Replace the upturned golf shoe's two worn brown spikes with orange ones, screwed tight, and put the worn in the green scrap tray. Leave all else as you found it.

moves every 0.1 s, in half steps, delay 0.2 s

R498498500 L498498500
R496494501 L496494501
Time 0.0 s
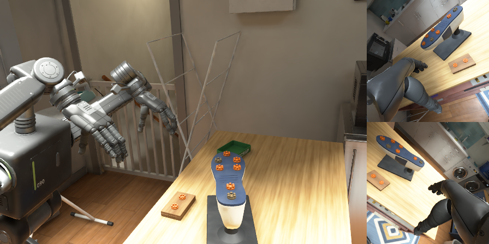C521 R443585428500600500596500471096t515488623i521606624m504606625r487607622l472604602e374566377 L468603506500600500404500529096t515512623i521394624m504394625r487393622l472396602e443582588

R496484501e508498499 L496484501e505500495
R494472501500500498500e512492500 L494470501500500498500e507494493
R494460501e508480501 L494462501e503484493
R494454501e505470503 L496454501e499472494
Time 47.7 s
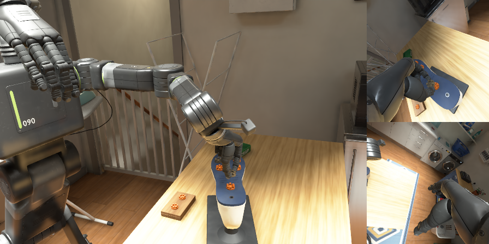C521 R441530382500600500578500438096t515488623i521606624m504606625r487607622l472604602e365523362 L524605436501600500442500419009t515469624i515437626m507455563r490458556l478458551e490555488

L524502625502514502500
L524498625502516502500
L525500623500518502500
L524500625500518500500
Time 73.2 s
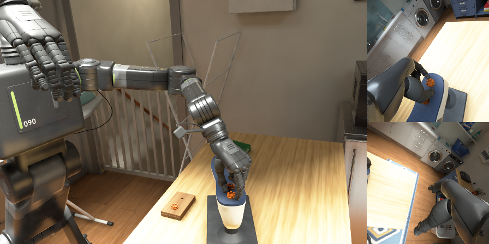C521 R441531382500600500578500438096t515488623i521606624m504606625r487607622l472604602e365524362 L522616425500600500429500570014t514472624i516431625m507455563r490457556l478458551e497565519

L505504495502382500500i499500501e484496421
L505504497502382500500
L505504497504382501500
L503504494504382501500
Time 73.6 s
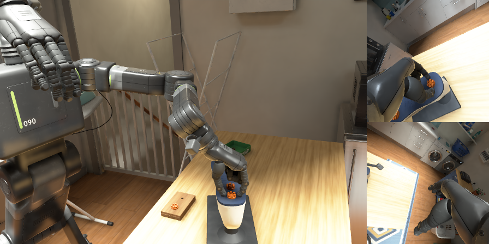C521 R441531382500600500578500438096t515488623i521606624m504606625r487607622l472604602e365523362 L522616424500600499400500498014t514472624i515431626m507455563r490457556l478458551e494567504

L503506494502390500500t501501500i500507499m500502512r500503510l501503509
L503508492502416502500i501508499
L503508492502444502500i501508499
L503508492502472502500i501506500
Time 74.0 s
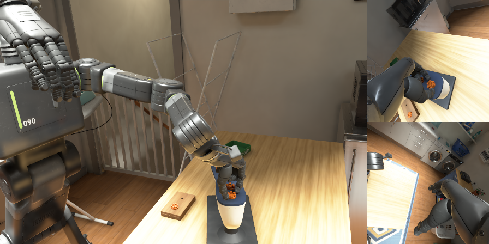C521 R441531382500600500578500438096t515488623i521606624m504606625r487607622l472604602e365523362 L522616424501600499430500429013t514474624i515435626m507457569r490459561l479461555e485568482

Lt501497500i500504499m500499500
L503508492500500502500t501492499i501508497m500500497r500499498l500499498
Lt502487497i502512495r500500497l501500497
Lt501489497m500500497r500500497l501500497
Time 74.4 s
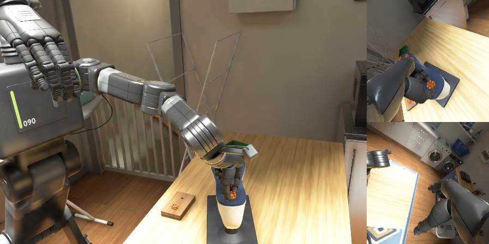C521 R441531382500600500578500438096t515488623i521606624m504606625r487607622l472604602e365523362 L522616424501600500444500417011t515473624i516439626m507456574r490460565l479461559e479567473

L506506491500502502500t500489497i502513496m500500497r500500497l501500497
L506506491500514502500m500500497r500500497e528496537
L503506492500530500500m500500497r500500497l500500498
L503506494500558500500i502513496m500500497r500500497l500500498
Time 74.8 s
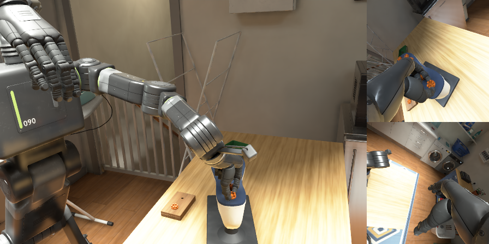C521 R441531382500600500578500438096t515488623i521606624m504606625r487607622l472604602e365523362 L522616424500600500443500418008t515471624i516439625m507456570r490460561l479461555e479567473

L503506496500582502500
L503506496502600502500m500500497r500499498l500499498
L501506496502610502500e553486626
L500506498500616502500m500500497r499499498
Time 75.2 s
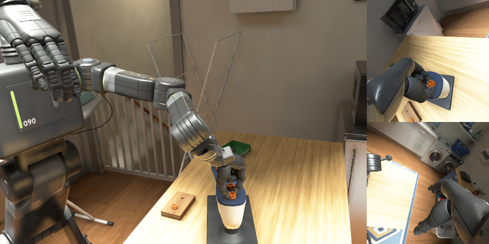C521 R441531382500600500578500438096t515488623i521606624m504606625r487607622l472604602e365523362 L522616424501600500413500451008t515470624i516439625m507456567r490460558l479461553e487568485

L500506498500618502500
L500506498500616502500m500499498r500499499l500499499
L500508498500616502500e515488606
L500508498500608502500e510478587
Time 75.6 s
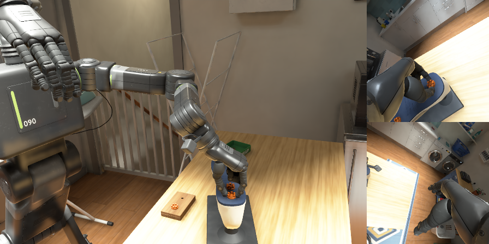C521 R441531382500600500578500438096t515488623i521606624m504606625r487607622l472604602e365523362 L522616424501600501404500530008t515470624i516439625m507456563r490459557l479460552e495566506

L500508498500598502500r499499499l500499500e506482562
L502508498500590502500e501496545
L502508498500584502500e500504528
L504508499500582502500
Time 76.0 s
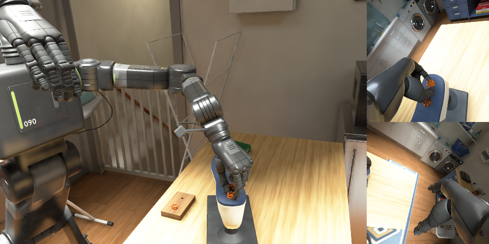C521 R441531382500600500578500438096t515488623i521606624m504606625r487607622l472604602e365524362 L522616424501600500449500586008t514469623i516438626m507455563r490458556l478458551e497564519

L504508499502582500500
L504508499502584500500
L507508497502588500500t501492498i502513496
L507508497502580502500t501496499i501506498
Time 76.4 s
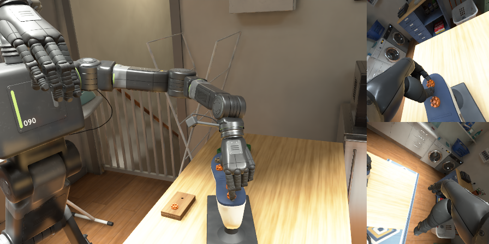C521 R441531382500600500578500438096t515488623i521606624m504606625r487607622l472604602e365523362 L522616424501600500504500600008t514469623i516438626m507455563r489457556l478458551e496567517

L509508495502566502500t501500500i500499500
L509506495502532500500t500501500
L507506497502494500500t500501500i500498500
L506506499502456500500t499501499i500497500
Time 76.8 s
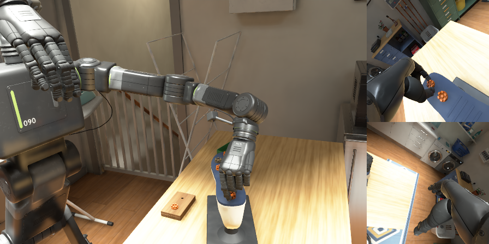C521 R441531382500600500578500438096t515488623i521606624m504606625r487607622l472604602e365523362 L522616424500600499552501586010t514471624i515437625m507455562r489457556l478458551e493568502

L506504501502426500500t500502499i500496500
L506504499500414502500t500502500
L505504497498414502500t500500501i499497500
L505504495500418500500t500499500e510466566
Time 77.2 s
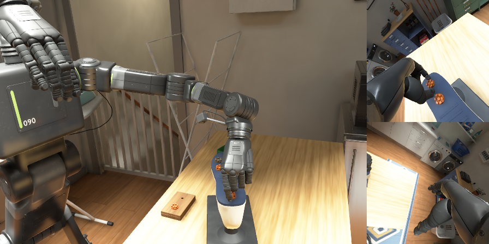C521 R441531382500600500578500438096t515488623i521606624m504606625r487607622l472604602e365523362 L522616424501600501519499598013t514473623i516434625m507455562r489457556l478458551e495569510

L503504494500418500500e507474548
L503502494500414502500i500500501
L505502497500410502500
L507504497500404500500
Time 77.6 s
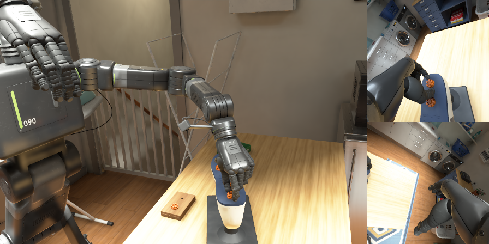C521 R441531382500600500578500438096t515488623i521606624m504606625r487607622l472604602e365523362 L522616424500600500462500593013t514472623i515432625m507455562r489457556l478458551e496566519

L505504497500394500500i500501500
L505504495500388500500
L505504495502384500500e488498425
L505504495502382500500
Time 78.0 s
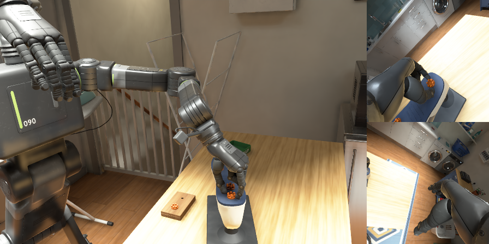C521 R441531382500600500578500438096t515488623i521606624m504606625r487607622l472604602e365523362 L522616424500600499412500547013t514472623i515433626m507455562r489457556l478458551e496566515

L505504497502380500500i500500499
L503504496502380500500i500499499m500500502r500501501l500501501e464502399
L503504494504382501500t501502501i500503499m499501510r501502509l501503508
L503504492502404502500t501503501i500504500m499501511r501502510
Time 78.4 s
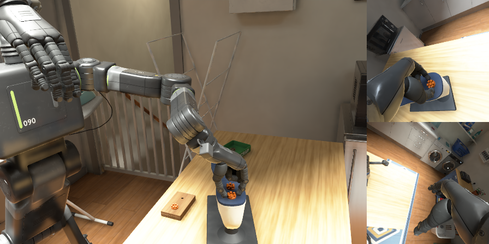C521 R441531382500600500578500438096t515488623i521606624m504606625r487607622l472604602e365523362 L522616424500600499405500468013t514472623i515434625m507455563r489457556l478458551e492567496

L504508490502430502500i500503500l501501506
L505508493502460502500
Lt501496499i501502499
Lt501491498i501507498m500500498r500500498l500500498
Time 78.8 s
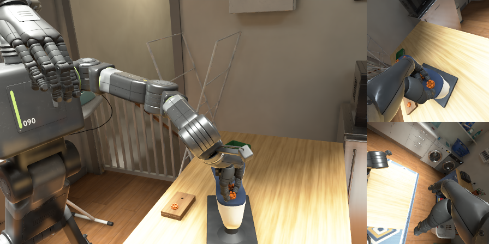C521 R441531382500600500578500438096t515488623i521606624m504606625r487607622l472604602e365523362 L522616424501600500441500420014t515475624i515436625m506457573r491460566l479461559e481567476

Lt501487498i501511497m500500497r500500497
L505506493500500500500t501490498m500500497l501500497
Li501510497m500500497r500500497
Lt500490498i502511497m500500497r500500497l501499498
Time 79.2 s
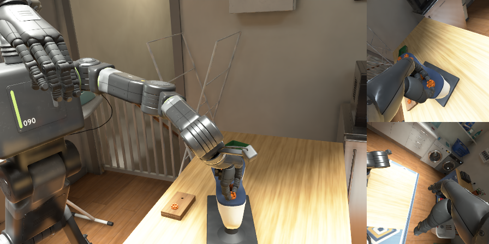C521 R441531382500600500578500438096t515488623i521606624m504606625r487607622l472604602e365523362 L522616424500600500443500418008t515470623i515438624m506456571r491460564l479461557e479567473

L505506493500506502500m500500497l500500498
L505506493500520502500m500500497r499500497l500500498
L505506495500542502500e547500570
L505506497500570500500m500500497r500499497l500499498
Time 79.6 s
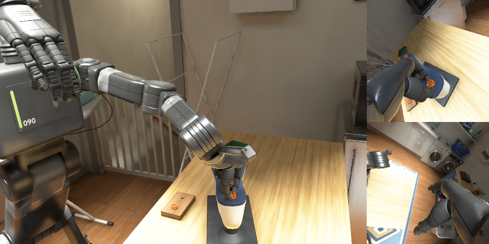C521 R441531382500600500578500438096t515488623i521606624m504606625r487607622l472604602e365523362 L522616424500600500441500419007t516469624i516438625m506456568r491460561l479461555e480567473

L502506498500592500500
L502506498500606502500
L502506498502616502500m500499498r499499499l500499499e549488625
L502506498500618500500
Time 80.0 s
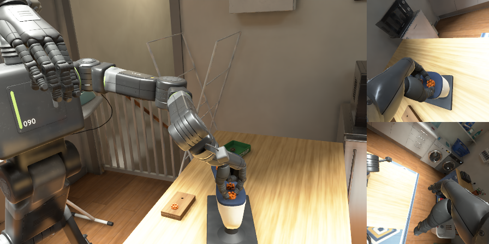C521 R441531382500600500578500438096t515488623i521606624m504606625r487607622l472604602e365523362 L522616424501600500409501459007t515469624i516438625m506456564r490459558l479460553e488567487

L501506496500618502500
L501506496500618502500r500499499l500499499e520486613
L501506496500612502500
L502506498500602502500e507484572
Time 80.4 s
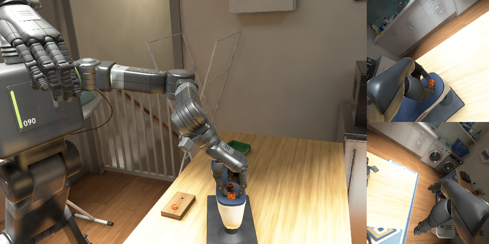C521 R441531382500600500578500438096t515488623i521606624m504606625r487607622l472604602e365523362 L522616424500600501408500539008t516469624i516437625m506455563r490458557l478459552e495566508

L503506496500590502500
L503506496498584500500
L503506496498582502500
L505506497500582502500
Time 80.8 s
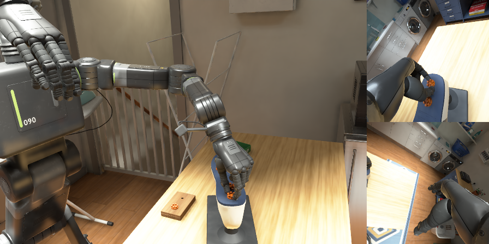C521 R441531382500600500578500438096t515488623i521606624m504606625r487607622l472604602e365523362 L522616424500600501454500589007t515468624i515437625m506455563r490458556l478458551e497564519

L505506497502584502500
L505506497502586500500
L507506495500586500500t501495498i502509497
L507506493500576502500t500498499i500503499
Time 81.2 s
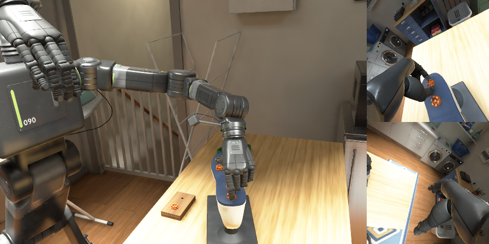C521 R441531382500600500578500438096t515488623i521606624m504606625r487607622l472604602e365523362 L522616424501600500510500599007t514468624i515437625m506455563r490458556l478458551e496568516

L507506493502554502500t501500500i500499500
L507504495502516500500t500501500i500498500
L507504497502478500500t500501500i500497500
L506504499502442500500t500501500i500497500
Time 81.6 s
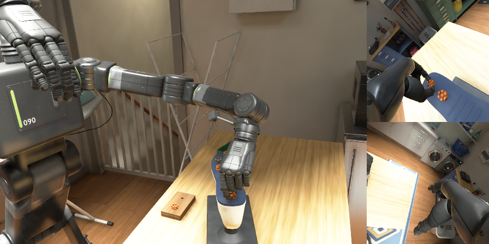C521 R441531382500600500578500438096t515488623i521606624m504606625r487607622l472604602e365523362 L522616424500600500553500585010t515470624i515436625m506455563r490458556l478458551e493568500

L504504499500418500500t500501500
L505502497498412500500e517482606
L503502494498416500500i500499501
L503502494500418502500
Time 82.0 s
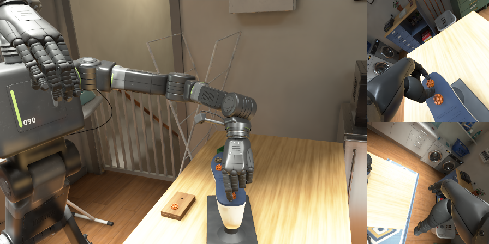C521 R441531382500600500578500438096t515488623i521606624m504606625r487607622l472604602e365523362 L522616425501600501513499599012t514471624i516433625m506455563r490458556l478458551e495569511

L503502494500416502500
L505504495498414500500
L505504497500410500500
L505504497500400500500i500500499
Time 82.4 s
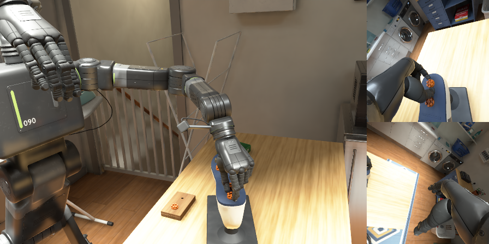C521 R441531382500600500578500438096t515488623i521606624m504606625r487607622l472604602e365523362 L522616424500600501456499590013t514472624i516432626m506455563r490458556l478458551e496565519

L505504495500390500500
L505504495500384500500i499500499
L505502495500382500500
L505502495502382500500t500502500m500501505r500500503l501502502
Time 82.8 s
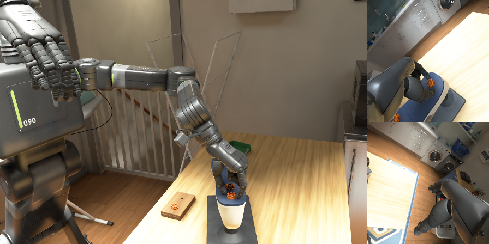C521 R441531382500600500578500438096t515488623i521606624m504606625r487607622l472604602e365523362 L522616424500600500408500540013t514472624i516433625m506455563r490458556l478458551e496565513

L503502494502382500500i500500501m500501506r500501504l500501503e469500402
L503504494502382500500m500501503r500501503l501503504
L503504494502392500500t500497501i500502501m500500508r500502507l501502507
L503506492502414502500t501496501i501506500m500500507
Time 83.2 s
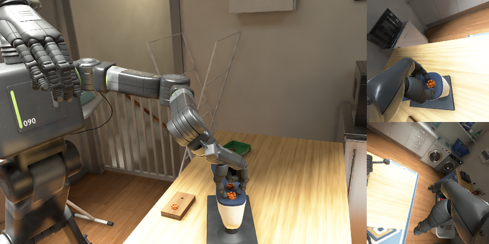C521 R441531382500600500578500438096t515488623i521606624m504606625r487607622l472604602e365523362 L522616424500600499408500460014t514473624i515431625m506456567r490458559l478459553e491567493

L503506492502442502500t501496500i501506499
L503508492502470502500t501501500i501507500
Lt501497499i500503499
Lt501492498i500508498m500500498r500499499l500499499
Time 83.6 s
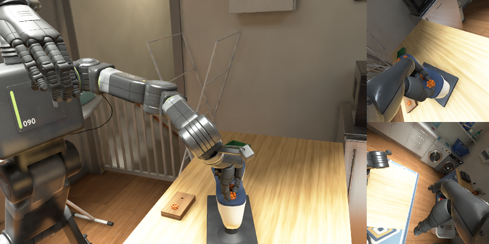C521 R441531382500600500578500438096t515488623i521606624m504606625r487607622l472604602e365523362 L522616424501600500442500419010t514471625i516436626m506457574r490460565l479461560e481567475

L505508493t501487497i501512496m500500497r500500497l500500497
Lt501486496i502513496m500500497l501500497
L505506493500512500500m500500497r500500497l501500497
L505506495500526500500m500500497r500500497l501499497e540498555
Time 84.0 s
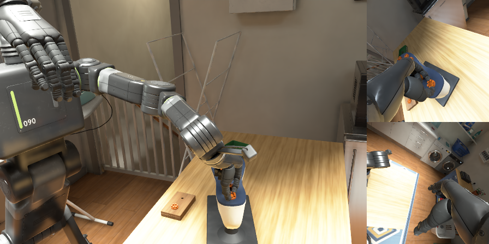C521 R441531382500600500578500438096t515488623i521606624m504606625r487607622l472604602e365523362 L522616424500600500443500418007t515469624i515437625m506456572r490460564l479461558e479567473

L505506497500552502500t500488497m500500497
L504506499500576502500m500500497r500500497l500500498
L504506499500594502500m500500497l500500498
L504506499500604500500
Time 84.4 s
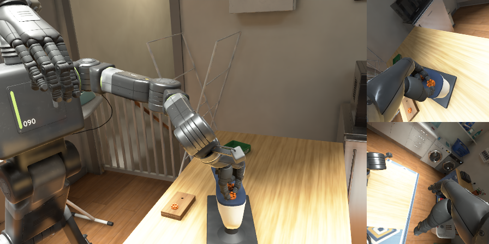C521 R441531382500600500578500438096t515488623i521606624m504606625r487607622l472604602e365523362 L522616424500600500424500435007t515468624i515437625m507456569r490460560l479460555e484567479

L503506496500608500500m500500497r500499498l500499498e544488618
L503506496500610502500
L503506496500612502500
L502506498500614502500m500499498r499499499l500499499e519488608
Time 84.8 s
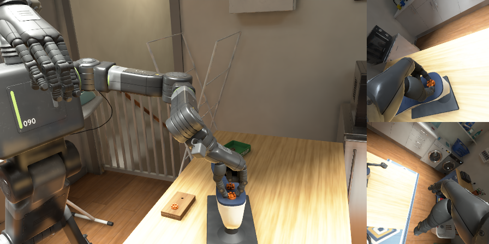C521 R441530382500600500578500438096t515488623i521606624m504606625r487607622l472604602e365523362 L522616424501600500400501501007t516468624i516437625m507456565r490459558l479460552e493567499

L502506498500608500500
L503506496500600500500e507484570
L503506496500592502500t499489497r500498499
L503506496500586502500
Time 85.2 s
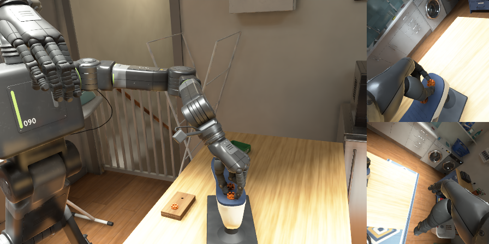C521 R441531382500600500578500438096t515488623i521606624m504606625r487607622l472604602e365523362 L522616424501600501429500571007t516468624i515436625m507455563r490459556l478459551e496565516

L505506497500584502500t500490497
L505506497500574502500t501495499i501506499r500501500
L505506497500560502500t501500500i500499500
Lt501501500
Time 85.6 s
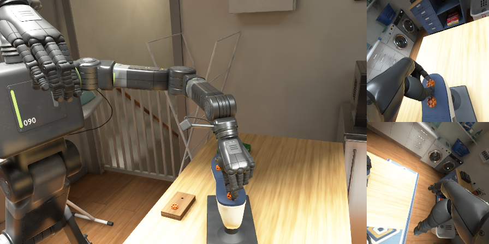C521 R441531382500600500578500438096t515488623i521606624m504606625r487607622l472604602e365523362 L522616424501600500482500598007t514468624i515436625m507455563r490457556l478459551e496566519

L503506494500496500500t500502500i500499500e504488527
L505506495502462500500t500502500i500498500e506476539
L505504497502438502500t500503500i500497500
L505504497502422502500t501503500i500496500e502494537
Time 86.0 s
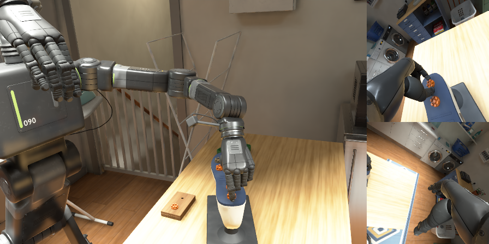C521 R441531382500600500578500438096t515488623i521606624m504606625r487607622l472604602e365523362 L522616424501600500495500600010t514470624i515435626m507455563r490458556l478459551e496567517

L507504497500412500500e498518524
L507504495500408498500i500497500
L507504495500402498500
L507504495500404500500i500499500
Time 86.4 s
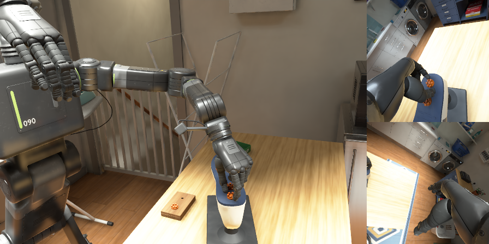C521 R441530382500600500578500438096t515488623i521606624m504606625r487607622l472604602e365523362 L521616425500600500444499583015t515473624i515431625m507455563r490458556l478459551e496567520

L505502495500426500500
L505502495500450498500
L505502497502474498500i500501500m500500502r500500502l500501501
Lt500501500i500502500m500501506r500500504l501502503
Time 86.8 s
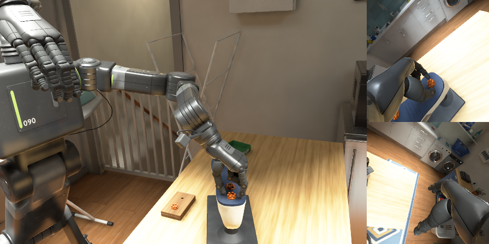C521 R441531382500600500578500438096t515488623i521606624m504606625r487607622l472604602e365523362 L522616424500600499408500539016t515473624i515430625m507455563r490458556l478459551e495569512

Lm500502507r500501503l501502505
Lm500501507r500501506
Lm500500502
Lm500500502r500501504l500500502
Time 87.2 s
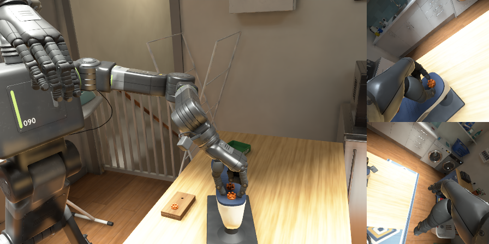C521 R441531382500600500578500438096t515488623i521606624m504606625r487607622l472604602e365523362 L522616424501600500405500532015t515474624i515431625m507457569r490459560l479461555e495569509

L503504494m500500502r500500502
Lr500500502l500500502
L503504494m499500502
Lm499499502l500500502
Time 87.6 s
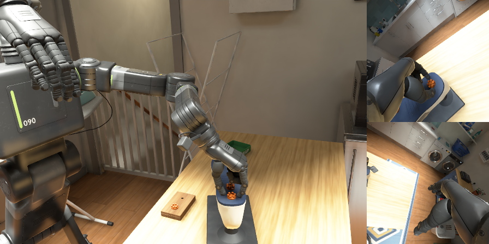C521 R441531382500600500578500438096t515488623i521606624m504606625r487607622l472604602e365523362 L522616424500600500405500532015t515474624i515432625m507457572r490460565l479461557e495569509

hold
hold
L504504499500510502500
L506504499500522502500e508488538
L506510499500528500500
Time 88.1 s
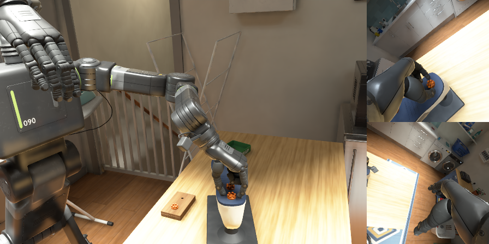C521 R441531382500600500578500438096t515488623i521606624m504606625r487607622l472604602e365523362 L522616424500600500406500533015t515474624i515432625m506456574r490460566l478461559e495569509

L504514499500526500500
L502514498500516500500
hold
Lt499501500i500501500
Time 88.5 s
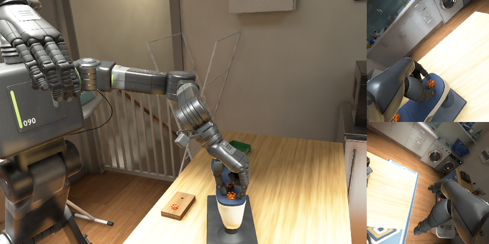C521 R441531382500600500578500438096t515488623i521606624m504606625r487607622l472604602e365523362 L522616424500600500413501549015t516474624i515431625m506456574r490460566l478461560e495569513

hold
Lt499496500i500505500
hold
Li500505500
L502514498t500501500i501507500
